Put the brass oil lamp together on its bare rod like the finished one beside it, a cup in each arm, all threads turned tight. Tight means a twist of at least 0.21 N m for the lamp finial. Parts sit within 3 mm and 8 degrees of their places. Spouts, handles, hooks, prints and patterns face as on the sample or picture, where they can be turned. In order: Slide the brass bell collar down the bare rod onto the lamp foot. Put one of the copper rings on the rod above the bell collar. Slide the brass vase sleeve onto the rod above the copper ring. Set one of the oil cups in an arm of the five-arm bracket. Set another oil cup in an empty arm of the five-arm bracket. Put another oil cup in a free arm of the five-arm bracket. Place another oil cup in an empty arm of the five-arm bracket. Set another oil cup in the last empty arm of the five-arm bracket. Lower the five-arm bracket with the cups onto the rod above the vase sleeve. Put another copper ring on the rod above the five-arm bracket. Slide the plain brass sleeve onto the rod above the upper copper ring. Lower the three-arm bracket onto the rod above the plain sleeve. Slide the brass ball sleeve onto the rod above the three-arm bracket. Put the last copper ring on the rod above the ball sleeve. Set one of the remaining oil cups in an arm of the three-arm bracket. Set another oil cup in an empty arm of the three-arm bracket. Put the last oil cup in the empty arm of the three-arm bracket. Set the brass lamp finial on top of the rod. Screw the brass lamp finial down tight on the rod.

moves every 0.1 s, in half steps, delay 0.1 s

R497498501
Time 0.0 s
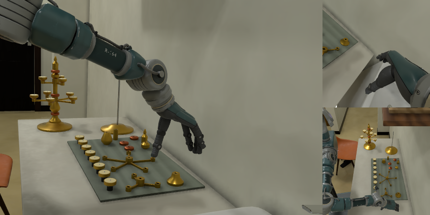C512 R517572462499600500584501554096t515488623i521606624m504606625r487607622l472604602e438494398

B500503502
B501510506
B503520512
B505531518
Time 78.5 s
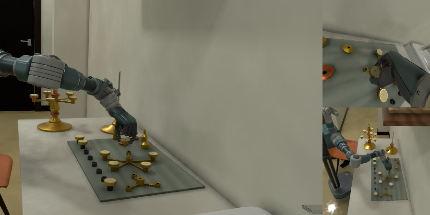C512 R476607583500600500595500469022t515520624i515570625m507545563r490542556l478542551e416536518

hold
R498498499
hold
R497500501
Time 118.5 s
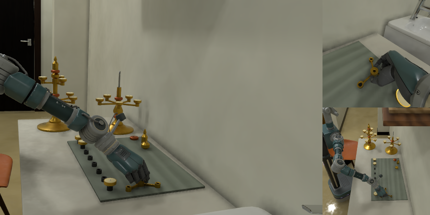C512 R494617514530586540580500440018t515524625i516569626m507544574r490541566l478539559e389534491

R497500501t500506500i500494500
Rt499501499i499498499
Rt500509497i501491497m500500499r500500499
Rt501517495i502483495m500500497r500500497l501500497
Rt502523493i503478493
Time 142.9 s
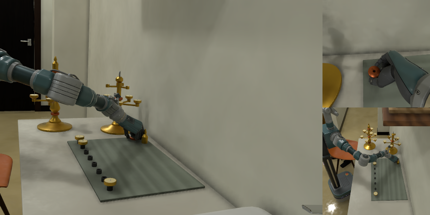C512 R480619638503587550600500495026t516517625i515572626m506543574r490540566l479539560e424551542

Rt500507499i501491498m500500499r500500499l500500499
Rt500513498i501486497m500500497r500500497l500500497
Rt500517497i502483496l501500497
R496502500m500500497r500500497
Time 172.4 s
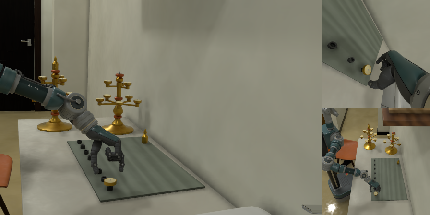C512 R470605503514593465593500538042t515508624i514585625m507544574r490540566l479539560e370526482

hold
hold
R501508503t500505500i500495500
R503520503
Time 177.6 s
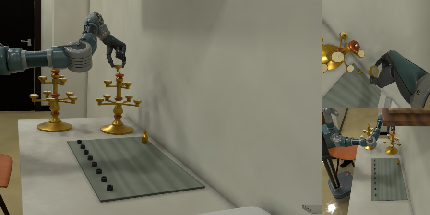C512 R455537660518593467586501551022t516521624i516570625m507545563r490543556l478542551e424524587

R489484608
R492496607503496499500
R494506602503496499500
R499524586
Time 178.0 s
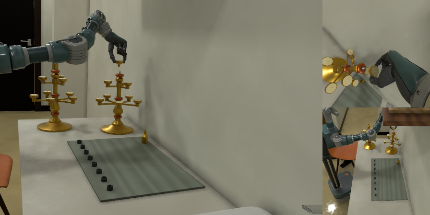C512 R454536683519593468585501553022t516521624i516570625m507545563r490543556l478542551e413520608

R502538568501498498500
R507554544e473512539
R509560525
R508552512
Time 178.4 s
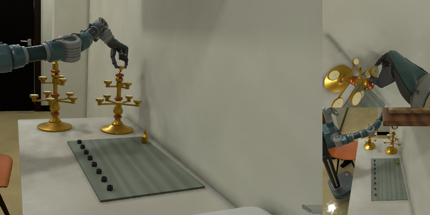C512 R456546694520593468584501554022t516521624i516570625m507545563r490543556l478542551e407522618

R503540503
R500520500
hold
hold
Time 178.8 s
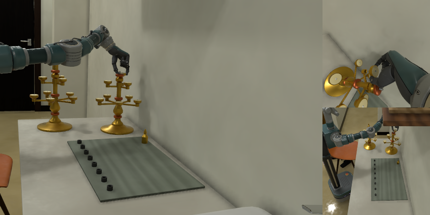C512 R457552695520593468584500554022t516521624i516570625m507545563r490543556l478542551e407525618

hold
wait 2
R494498493
hold
hold
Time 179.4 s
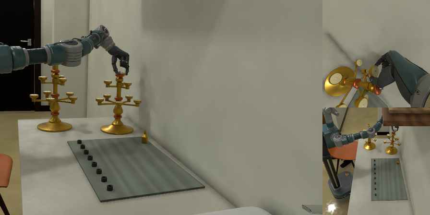C512 R456552694520593468584500554022t516521624i516570625m507545563r490543556l478542551e408525617

hold
hold
R498506499
R501516498
R503524497
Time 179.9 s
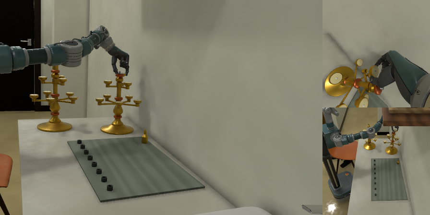C512 R457553694520593468584500554022t516521624i516570625m507545563r490543556l478542551e408526617

R501526498
R498522499
R496516498
R496514498
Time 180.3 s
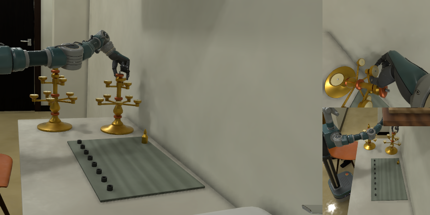C512 R457558694520593468584500554022t516521624i516570625m507545563r490543556l478542551e409529616

R496512498
R496506498
hold
R496500498
hold
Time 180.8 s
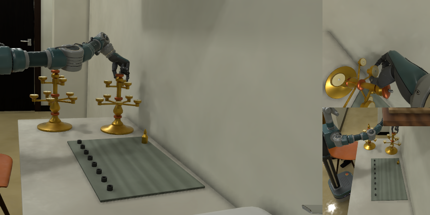C512 R457560694520593468584500554022t516521624i516570625m507545563r490543556l478542551e409530616

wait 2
R496498498t501507499i501493499
Rt500499500i500499500
R496496498i500501500
R496494498t500499500i500502500
R496484498t500499500i500502500
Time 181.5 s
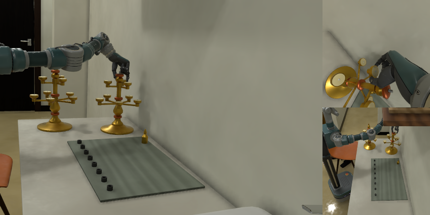C512 R457560694520593468584500554025t515519624i515572626m507545563r490543556l478542551e409530616

R496472498t500497500i500502500
R494458493t500493500i500508500m500499504r500498504l500499503
R493446486502498501500t500495500m500498507
R494438474502496501500m500498507r500498507l501498506
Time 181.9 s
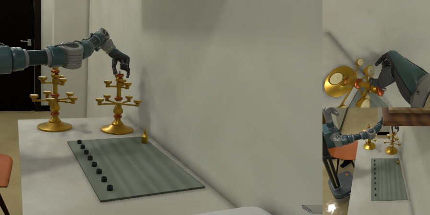C512 R457552693520593469584500554033t515513624i515579626m507544567r490542559l478541553e409526615

R496442464502494501500m499500506r500500504l500499504
R499456465m499501505r500500504l500500503
R498472473l500500502e511486483
R496488488r500500502e505490489
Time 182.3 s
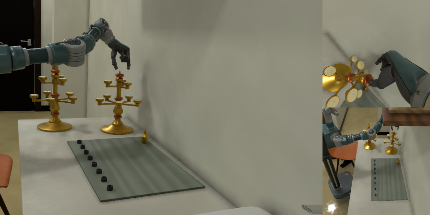C512 R457542686520593470582500557035t515513624i515580626m506544574r490541564l478540557e414523609

hold
Rr500499501l501500501
Rr500499501
R496498498
Rt500497501i500504501m500500505
Rt500490501i503513501m499503522
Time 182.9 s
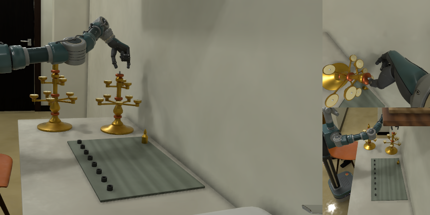C512 R457542686520593470582500557035t515513624i515581626m506544574r490540566l479540559e414522608

Rt500482500i505517500m499525542
Rt500480499i504519498m500548543l500499501
Rt500485498i502513498m501557527
Ri504507498m501537507
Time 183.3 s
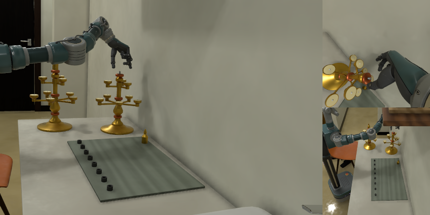C512 R457542686520593470582500557083t515492624i520602625m505577622r490540566l479539559e414522608

Rm501519500
hold
R497498497t500502500i501499500m500496500
R499496487t500508501i500494500m500488500
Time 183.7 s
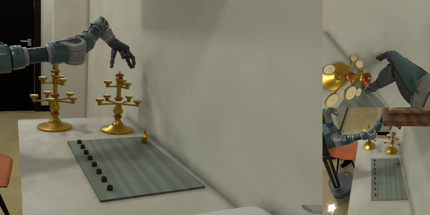C512 R457542686520593470582500557096t515488623i523602626m506606625r490540566l479539560e414522608

R502494470t500513501i500491499m500488500
R509494443502498501500t500515501i500493499m500488500
R513500421504494502500t500513500i501492499m500488500
R523514408507486505500t500503500i500499500m500499500
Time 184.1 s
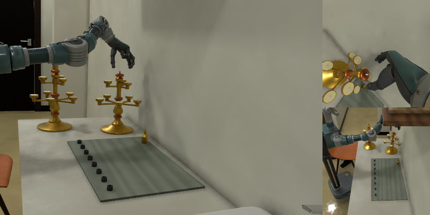C512 R458541678521594471582500558073t515503625i523592625m506590625r490540566l479539560e421525596

R530532407510478508500t500505500i500495500m500498500l500500499
R536546413511474511500t500502500i500497500m500498500l500501500
R538556420511474511500t500504500i500495500m500495500l501500500
R539564427509474510500t500501500i500499500m500499500l501500500e511534392
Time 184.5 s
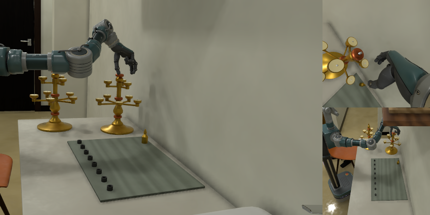C512 R466550658519596481571500570063t515508624i524587625m506586625r490540566l479539559e428534571

R541570433509474510500t500508500i500496500m500497500r500500499l500500499e502530401
R543574438510472513500t500501500i500499500m500499500r500500501l499500500e496528412
R544578442510472513500t500506500i500496500m500496500r500500499l500500499
R544582447508474512500t500498500i500499500m501500500r500500501l500500501
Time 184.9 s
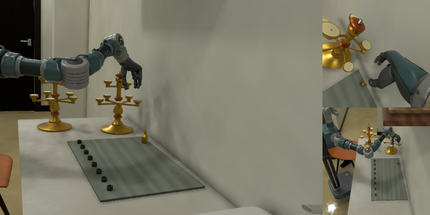C512 R475566644513599491555500583056t515513625i524584625m506583625r490540566l478539559e427540552

R543584453507474514500m500501500
R544586458507474514500m500501500
R543586459506474511500
R539582464503480508500
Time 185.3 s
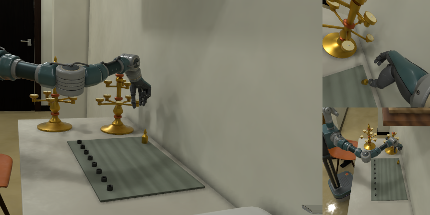C512 R485585634504600499538500593056t515512625i524582625m506583625r490540566l478539560e426545547

R533572473502488505500
R522554483501494503500
R511534489
R503514493
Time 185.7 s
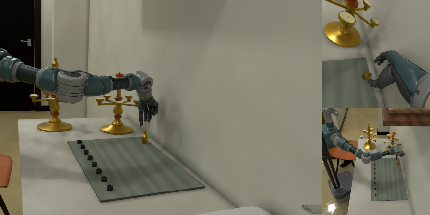C512 R492599629500600500530500595057t515511625i524582625m506583625r490540566l478539560e426550550

R499502497
hold
hold
hold
R496508498t500503500i500497500m500497500
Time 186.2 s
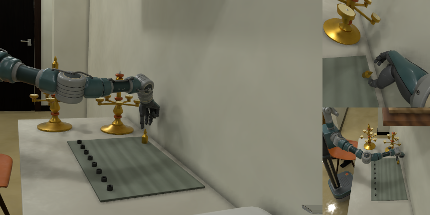C512 R492600629500600500530500595057t515511625i524582625m506583625r490540566l478539560e426550551

R496522498t500505500i500495500m500495500
R499538497i500495500m500495500
R499548497t500504500i500495500m500495500
R499548497t500504500i500495500m500495500e499514513
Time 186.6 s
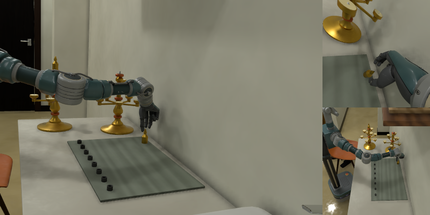C512 R492605629500600500530500595048t515515625i524578625m506578625r490540566l478539560e426552551

R496540498t500504500i500495500m500495500
R496528498t500504500i500495500m500495500
R496522498t499504500i500495500m500495500
R498510499t499504500i500495500m500495500
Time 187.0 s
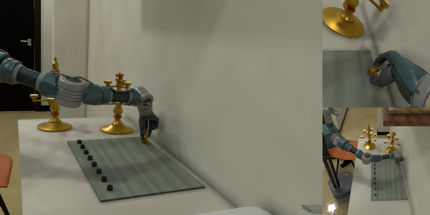C512 R492615628500600500530500595037t516520625i524571625m506572625r490540566l478539560e425555553

Rt500505500i500495500m500495500
Rt500505500i500495500m500495500
R496498500t500505500i500495500m500495500
Rt500505500i500495500m500495500
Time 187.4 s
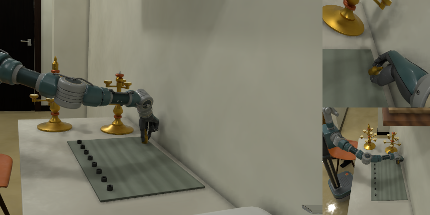C512 R493616628500600500530500595025t515525625i524566626m506565625r490540566l478539560e425555553

Rt500504499i500498499m500499499
Rt501511497i499496498m500497498r500500498l501500498
Rt502517495i499493498m500494497r500500497
R496498498t502518495i499492498m500492497l501500497
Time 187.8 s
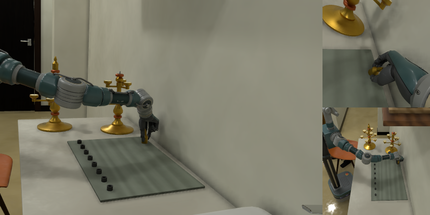C512 R493616628500600500530500595023t515527624i524565625m506564625r490540565l479539559e425555553

Ri499490497m500491497r500500497
Rr500500497l501500497
R498492499m499492497r500500497e501496509
R498482499r500500497l500500498e501486509
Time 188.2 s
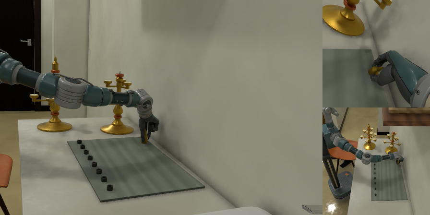C512 R493616628500600500530500595021t515528624i524564625m507564625r491540561l480539555e425555553

R496468500r500500497l500500498e501474507
R496460500e500466506
R496450498r500501498l500501498e500458506
R496442498e500454504
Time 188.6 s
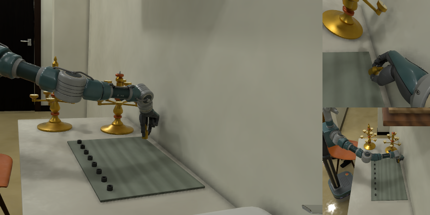C512 R493608628500600500530500595021t515528624i524564625m506564625r491540558l479540553e425547553

R496442498e502454505
R496450500r499501499l500501499e501458507
R496456500e501460509
R496452500e501458509
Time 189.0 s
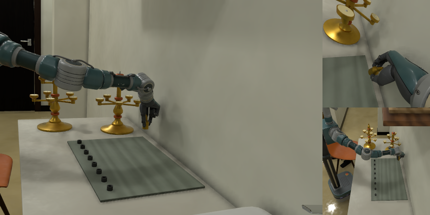C512 R493597628500600500530500595021t515528624i524564625m506564625r490541557l479541552e425537552

R496452498r500501499l500501499e501456507
R496452498e501458507
R496454498e501460509
R496454500e501460509
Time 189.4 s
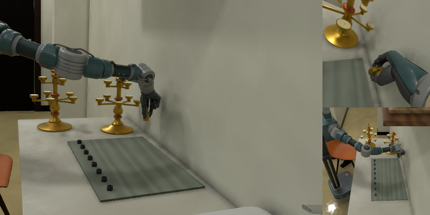C512 R493587628500600500530500595021t515528624i524564625m506564625r490542556l478542551e425527552

R496452500e501458509
R496452498e501456507
R496452498e501458507
R496454498e501460509
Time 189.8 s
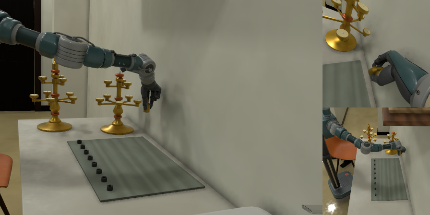C512 R493577628500600500530500595021t515528624i524564625m506564625r490542556l478542551e425517552

R496454500e501460509
R496454500e501458509
R496460498e501460509
R496468498e500466511
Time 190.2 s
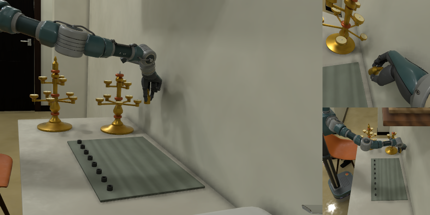C512 R493568628500600500530500595021t515528624i524564625m506564625r490542556l478542551e425508553

R496480498e500480511
hold
hold
hold
